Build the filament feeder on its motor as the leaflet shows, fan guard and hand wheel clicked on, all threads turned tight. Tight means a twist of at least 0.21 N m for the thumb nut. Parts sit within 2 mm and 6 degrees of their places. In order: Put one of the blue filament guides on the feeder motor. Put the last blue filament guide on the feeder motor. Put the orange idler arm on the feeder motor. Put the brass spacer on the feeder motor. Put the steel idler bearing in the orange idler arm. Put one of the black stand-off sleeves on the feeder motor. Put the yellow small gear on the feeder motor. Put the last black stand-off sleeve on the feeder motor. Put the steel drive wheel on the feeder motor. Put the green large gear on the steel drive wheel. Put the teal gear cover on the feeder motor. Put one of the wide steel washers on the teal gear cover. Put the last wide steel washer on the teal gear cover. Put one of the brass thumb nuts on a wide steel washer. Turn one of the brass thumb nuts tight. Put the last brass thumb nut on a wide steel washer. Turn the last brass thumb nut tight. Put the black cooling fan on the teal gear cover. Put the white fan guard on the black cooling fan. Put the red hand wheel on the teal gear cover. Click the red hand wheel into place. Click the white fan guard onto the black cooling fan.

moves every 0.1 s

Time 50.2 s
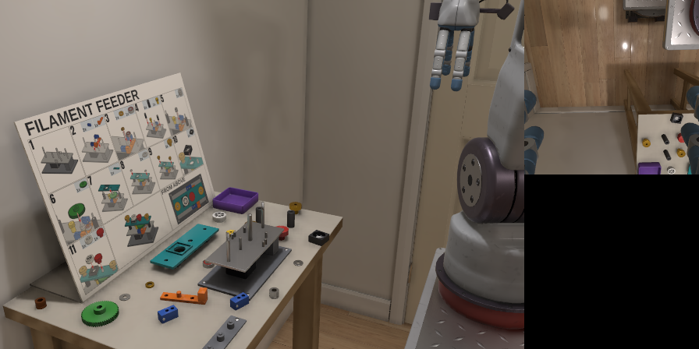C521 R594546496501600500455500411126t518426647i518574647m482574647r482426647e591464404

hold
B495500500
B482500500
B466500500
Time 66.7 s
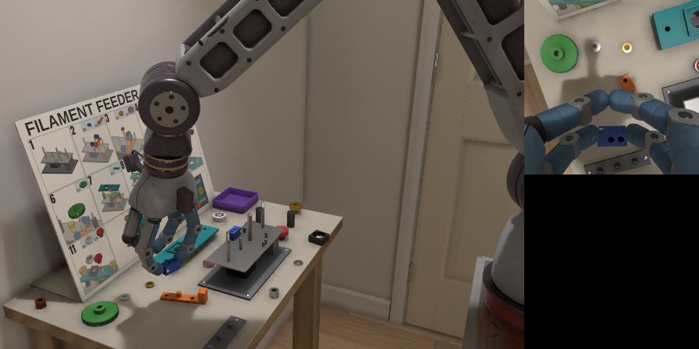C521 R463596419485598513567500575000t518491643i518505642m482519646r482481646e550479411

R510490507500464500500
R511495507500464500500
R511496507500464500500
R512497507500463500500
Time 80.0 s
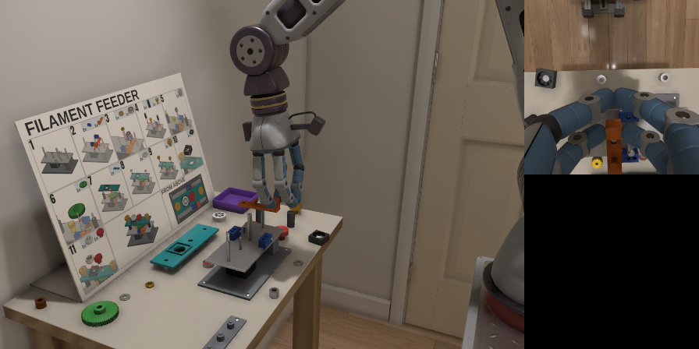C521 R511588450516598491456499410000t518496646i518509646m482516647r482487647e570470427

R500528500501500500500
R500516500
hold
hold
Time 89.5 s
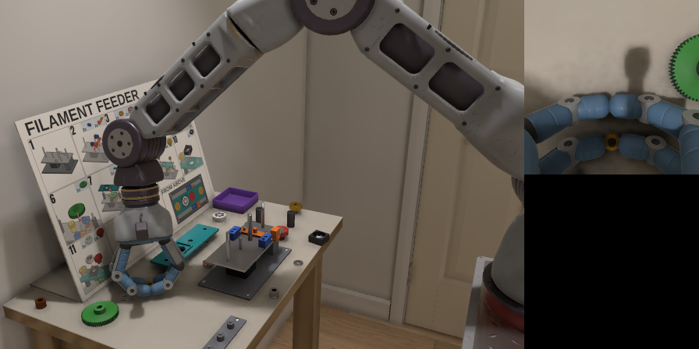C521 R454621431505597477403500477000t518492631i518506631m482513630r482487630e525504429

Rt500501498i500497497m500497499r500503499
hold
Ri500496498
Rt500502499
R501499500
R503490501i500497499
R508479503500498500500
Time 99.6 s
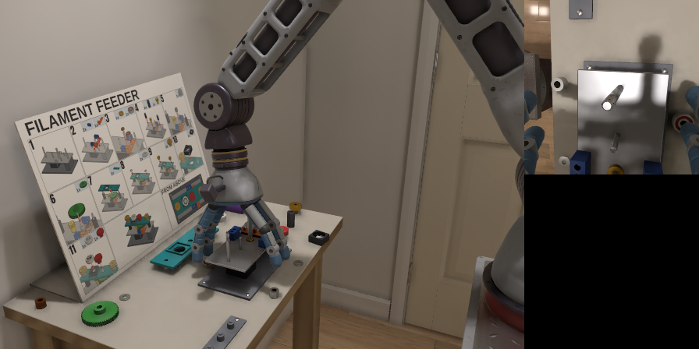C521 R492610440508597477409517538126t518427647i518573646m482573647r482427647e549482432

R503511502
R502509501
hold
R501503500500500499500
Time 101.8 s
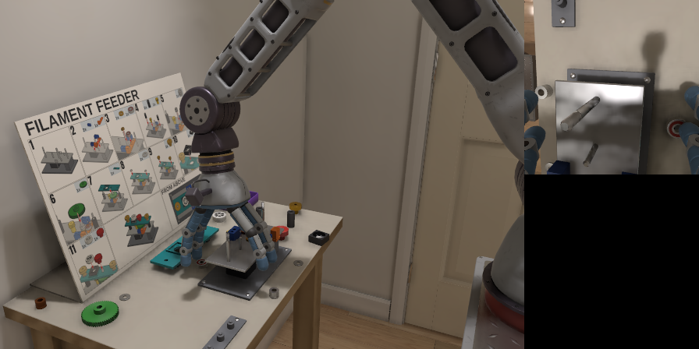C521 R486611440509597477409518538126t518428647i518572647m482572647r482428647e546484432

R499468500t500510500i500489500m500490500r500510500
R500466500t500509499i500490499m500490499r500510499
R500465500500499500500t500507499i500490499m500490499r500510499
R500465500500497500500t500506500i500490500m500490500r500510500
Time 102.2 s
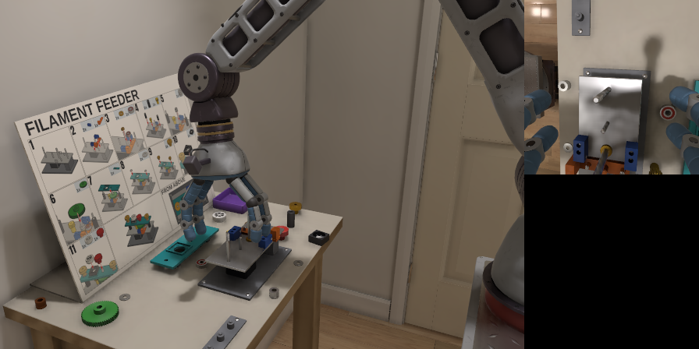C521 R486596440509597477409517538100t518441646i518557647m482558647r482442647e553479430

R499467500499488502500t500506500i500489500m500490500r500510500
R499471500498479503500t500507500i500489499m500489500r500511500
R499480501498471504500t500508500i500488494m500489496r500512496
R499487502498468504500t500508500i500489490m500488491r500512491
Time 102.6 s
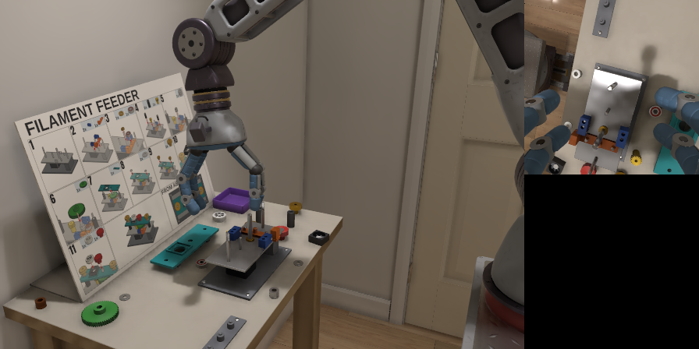C521 R486584440511597478402514513079t518449647i518543645m482545646r482455646e557476428

R499493502497466503500t500508499i500489486m500489487r500511487
R498497503496466503500t500508495i500490489m500490487r500510487
R498500504496466503500t500508492i500490494m500490492r500510492
R498500505496466503500t500509489i500491498m500490497r500510497
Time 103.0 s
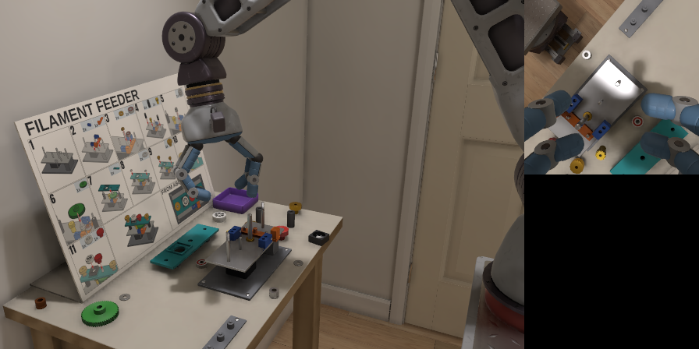C521 R486582441517597480407509465054t518460642i518530631m482531631r482469631e555478428

R497500505495466502500t500509488i500497499m500497499r500503499
R496500506495466501500t500510492i500496500m500496500r500504500
R493500507495467501500t500508496i500498500
R490501508496468500500t500507499
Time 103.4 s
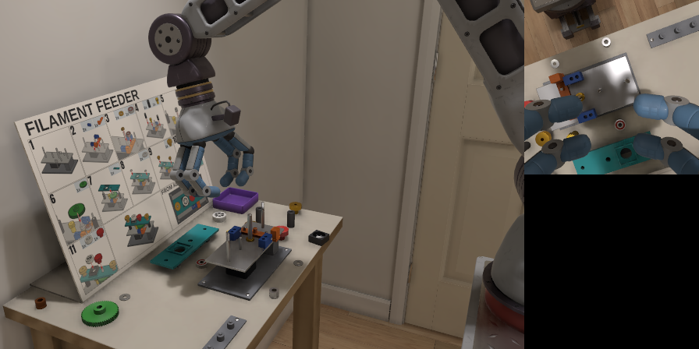C521 R484582444523596483434503425037t518472631i518524631m482525631r482475631e550481429

R484505510497475500500t500496503i500497499m500497499r500503499
R480510509498484500500t500503500i500500499m500499500r500501500
R483518507499493500500i500501500
R490524504i500501500
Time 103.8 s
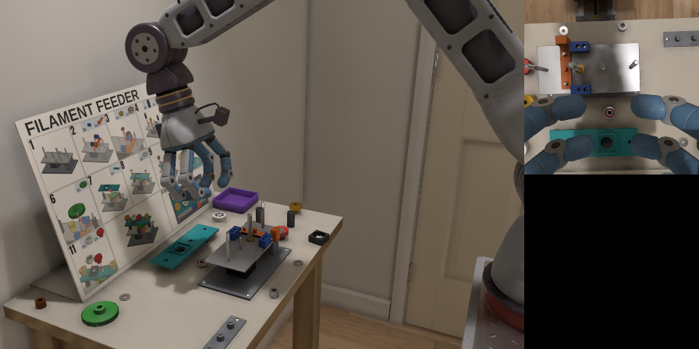C521 R477586447528595487455500411033t518475631i518523630m482523631r482477631e542487431

R496527502500500500500
R498527501
R499527500
R500527500
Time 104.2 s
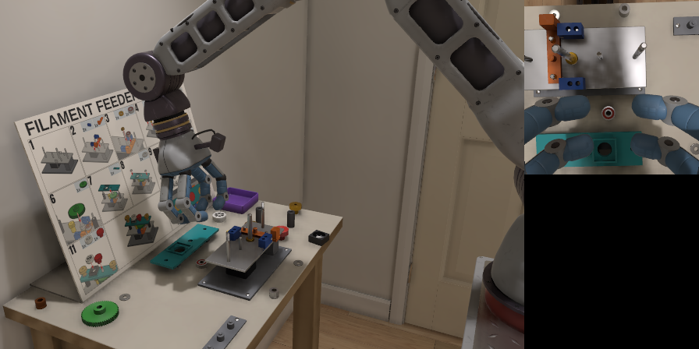C521 R476595448528595486455500411031t518476631i518524630m482523631r482477631e537491432

R500526500
R500526500
R500525500
R500522499
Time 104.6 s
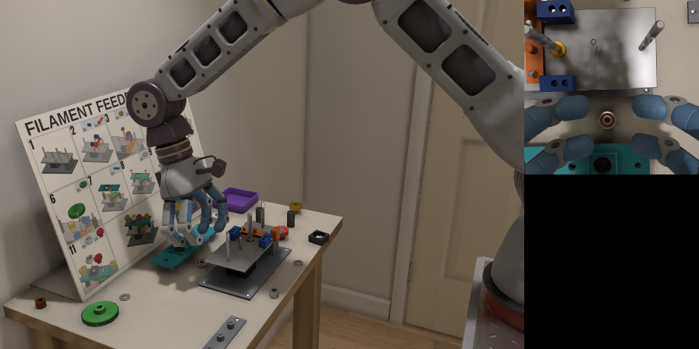C521 R476606448528595486455500411031t518476631i518524630m482523631r482477631e533495434

R500513499
R500505500
hold
hold
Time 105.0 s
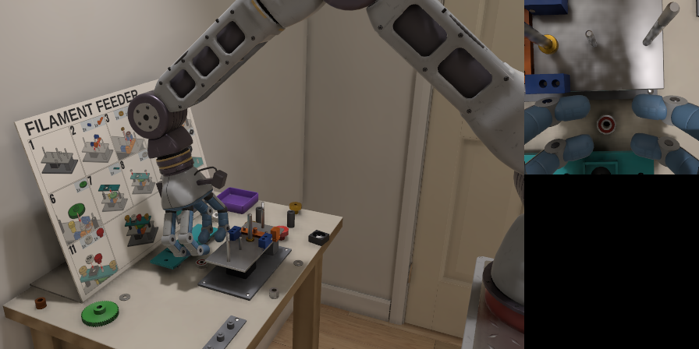C521 R476611448528595486455500411031t518476631i518524630m482523631r482477631e532497434

R505511502
R508522503
R507525503
R502519501
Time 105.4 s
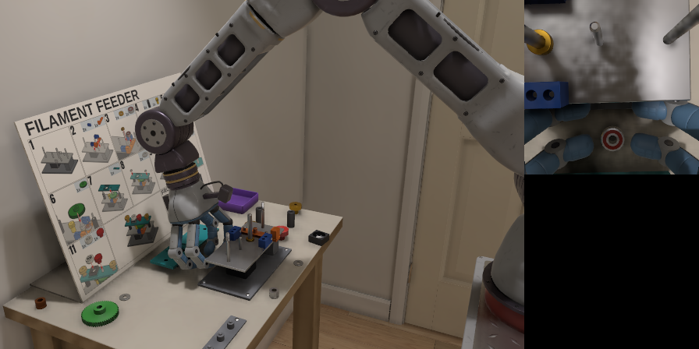C521 R478619449528595486455500411031t518476631i518524630m482523631r482477631e531499435

R501511500
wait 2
R500501500
Rt500501500i500499500m500499500r500502500
R500499500t500504500i500495500m500495500r500505500
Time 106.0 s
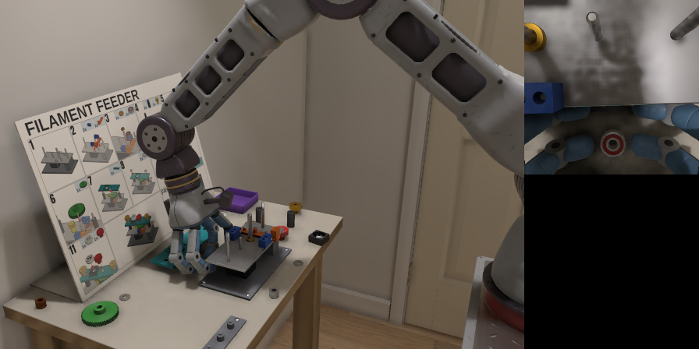C521 R478620449527595487455500411030t518477631i518523630m482523630r482477630e530500435

R500497500t500504500
Rt500504500i500495500m500495500r500505500
Rt500503500i500495500m500495500r500505500
Rt500503500i500495500m500495500r500505500
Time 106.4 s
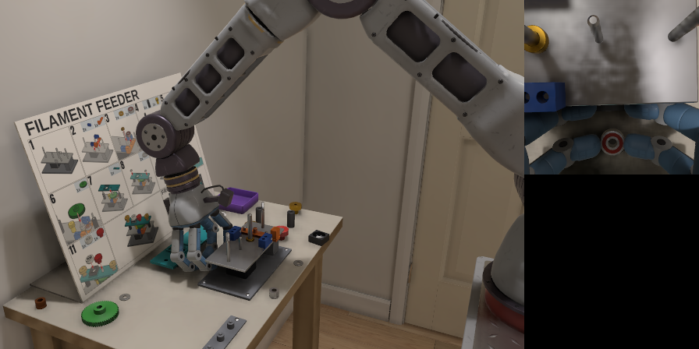C521 R478620449527595486455500411021t518481631i518518630m482518630r482483630e530500435

Rt500503500i500495500m500495500r500505500
Rt500504500i500495500m500501500r500499500
R500500500t500504500i500495501m500501500r500499500
Rt500504500i500495501
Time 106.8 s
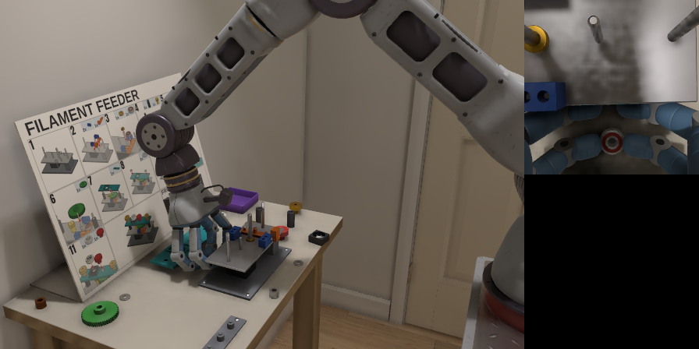C521 R478620449527595487455500411011t518485631i518512631m482517631r482484631e530499435

Rt500504500i500495500
Rt500504500i500494500
Rt500504500
Rt500504500i500496500
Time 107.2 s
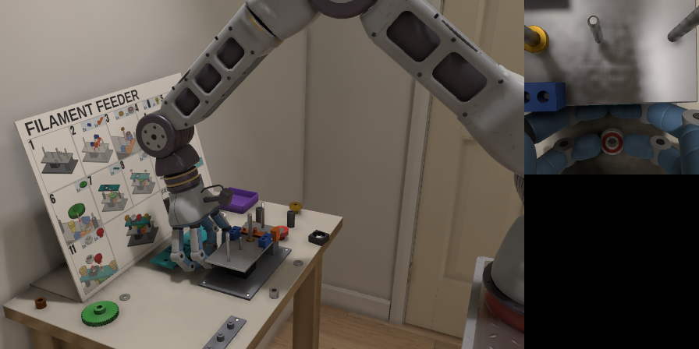C521 R478620449528595486455500411000t518491631i518506631m482517631r482483631e530499435

Rt500504500
Rt500504500
Rt500500499i500498498m500499499r500501499
Rt500501498i500495497m500495498r500505498
Rt500502499i500498499m500498500r500502500
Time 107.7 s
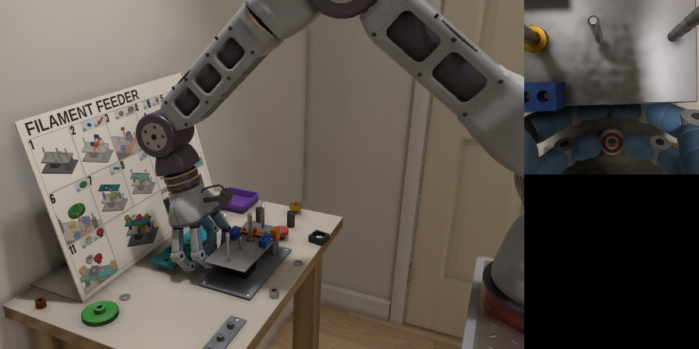C521 R478620449528595486455500411000t518492631i518505631m482516630r482484630e530499435

Rt500502499i500499499m500500501r500500501
R500497500i500496498m500497499r500503499
R500486500t500501498
R500470500t500502498r500504498
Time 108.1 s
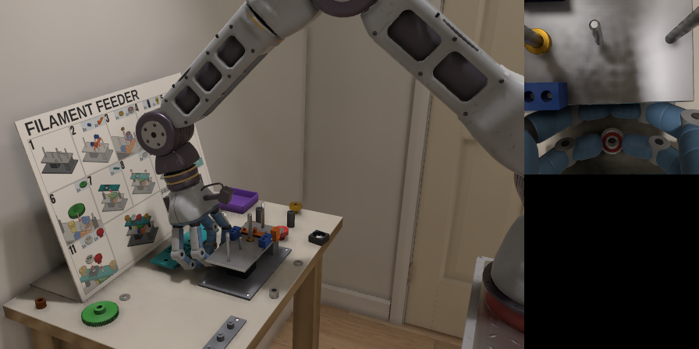C521 R478618449528595486455500411000t518492631i518505631m482516631r482484631e531498435

R500453500m500497498
R504444500499503499500t500504498i500493496m500494497r500506497
R510443501500511500500t500505497i500491495m500491496r500509496
R519453502500521500500t500506496i500490494m500490495r500510495
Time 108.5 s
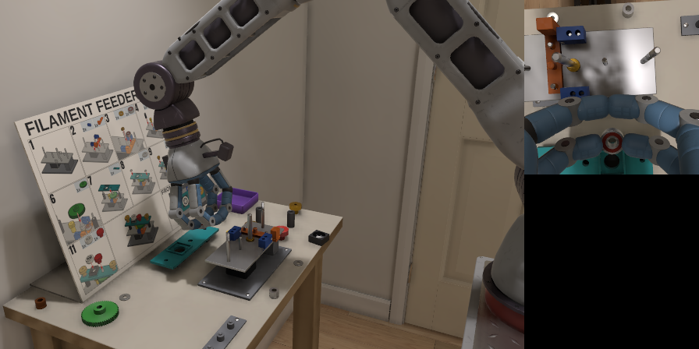C521 R480597449527595485450500414000t518492631i518504631m482516631r482484631e540489433

R526469503500529500500i500490494
R530485504499534499500t500507496i500489493m500489494r500511494
R531495505499536499500i500489492m500488493r500512493
R530503505500535499500t500508495i500488492m500487493r500513493
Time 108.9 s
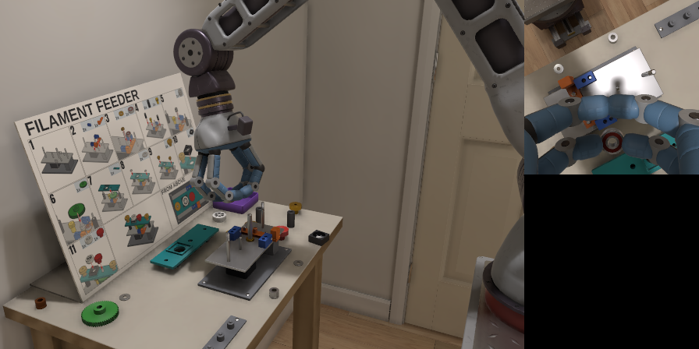C521 R491588450517595474417500445000t518493630i518504631m482516631r482484631e554479434

R526517504500531500500t500505496i500491494m500491495r500509495
R520529503500524500500t500501499i500498498m500497498r500503498
R511533503500513500500
R504527501t500501499
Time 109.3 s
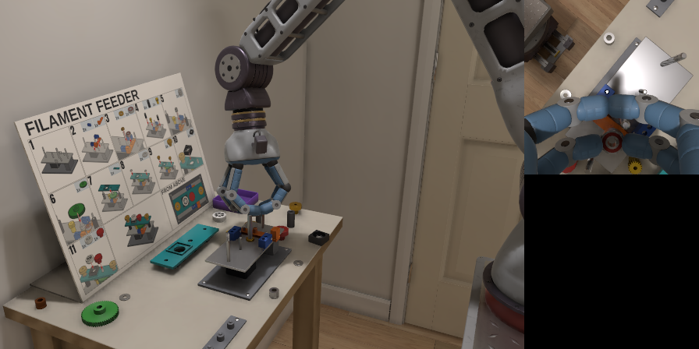C521 R499598451507595470403500476000t518492630i518504631m482516630r482484631e559477437

R500515500t500501499i500498498
R500505500500500500500
Rt500501499
hold
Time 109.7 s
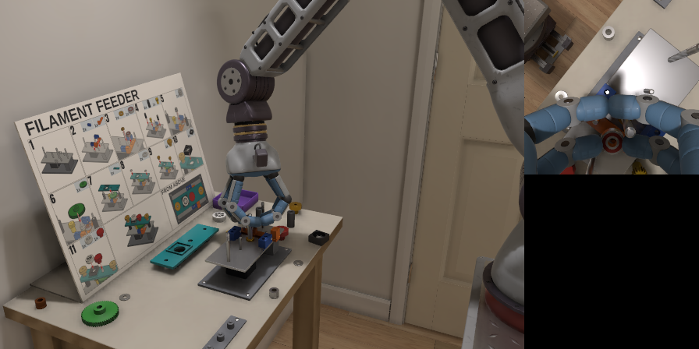C521 R500602451507595470403500477000t518491630i518504630m482516630r482484630e557479438

hold
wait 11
R500502499
R500503499
R500504500
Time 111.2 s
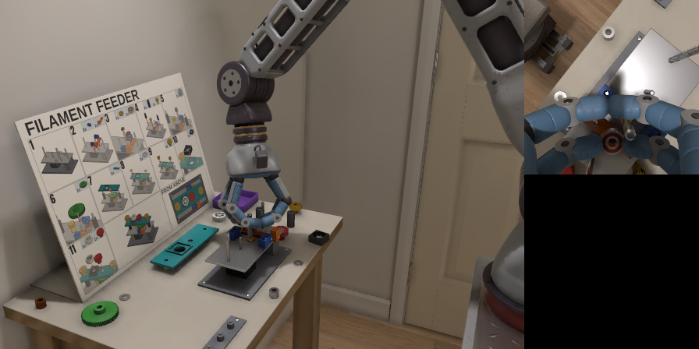C521 R500603451507595470403500477000t518491630i518504630m482516630r482484630e556479438

R500504500
R500505500
R500504500
R500503500
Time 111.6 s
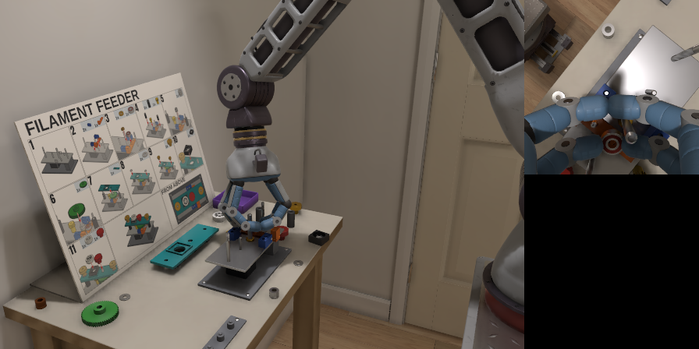C521 R499604451507595470403500476000t518491630i518504630m482516630r482485630e555480438

Rm500497499r500503499
hold
hold
hold
hold
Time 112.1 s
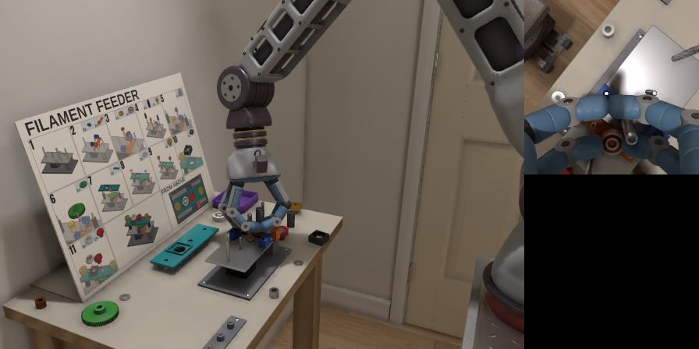C521 R499605451507595470403500477000t518491630i518504630m482515630r482485630e555480438

R500495500
R500490500
hold
R500497500
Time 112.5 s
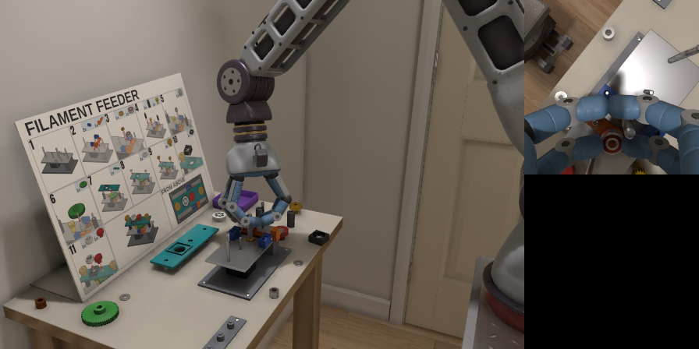C521 R500602451507595470403500477000t518491630i518504630m482516630r482485630e557479438

hold
hold
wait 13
R501503498510500503500
R501506497518500505500
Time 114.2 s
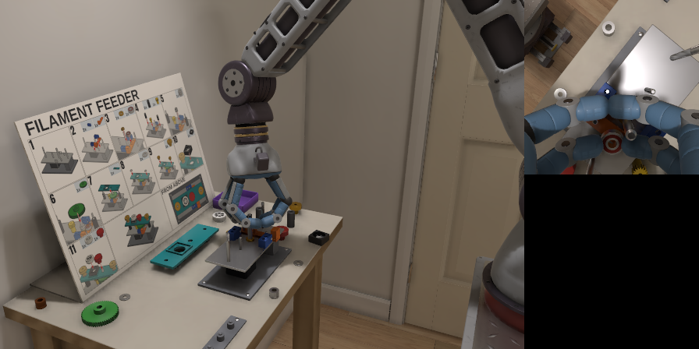C521 R500603451505597478403500476000t518491630i518504630m482516630r482485630e558478436

R501504496514500505500
hold
hold
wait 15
R500502500
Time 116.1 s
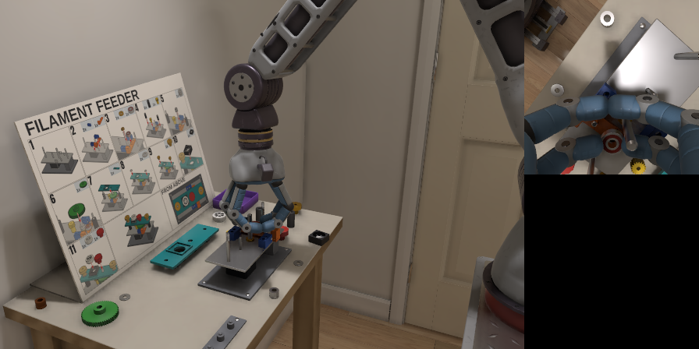C521 R500604450502599486403499476000t518491630i518504630m482516630r482485630e560476432

R500504500
R500504500
R500504500
hold
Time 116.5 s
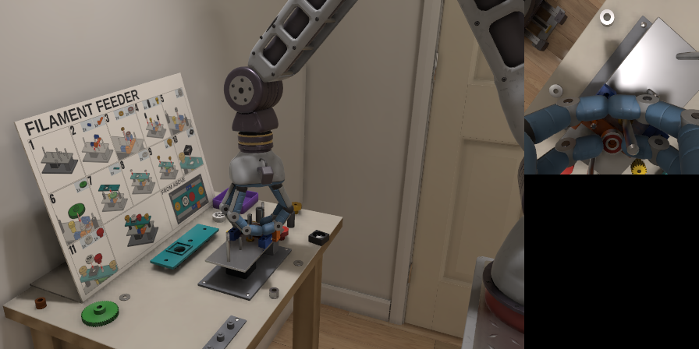C521 R500605451502599486403499476000t518491630i518504630m482516630r482485630e559476433

hold
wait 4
Rt500500499i500499499r500502499
Rt500494500i500507500m500501499r500499499
Rt500488501i500515501m500504500r500495500
